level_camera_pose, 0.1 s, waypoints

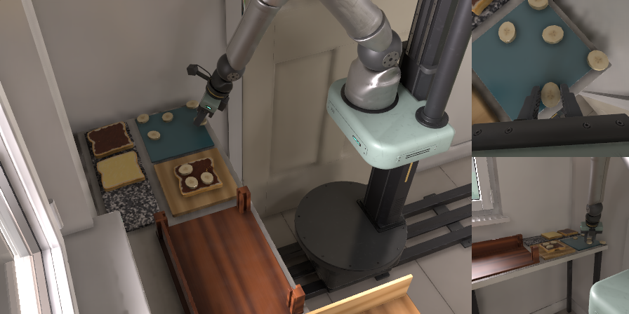R -115 1074 1202, -43 90 10, 24 1 97, 31. Base. Camera 1118, -1 72 70, 100 1 0
R471768551457590510524501597031 B500500500

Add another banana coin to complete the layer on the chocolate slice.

R474761531456590502505500600031
